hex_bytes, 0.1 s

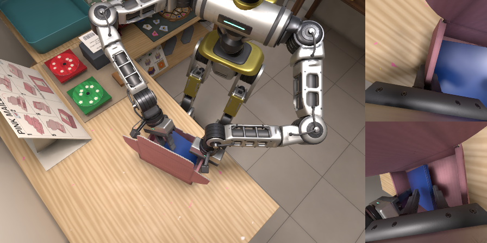R 3 849 309, 36 84 -41, -76 52 39, 35. L 131 902 260, -8 99 -15, -89 0 45, 9. Base. Camera 920, 6 90 43, 100 -7 0

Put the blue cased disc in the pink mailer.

7E285588B74A7F67E2873800800800800800800EEA800800800
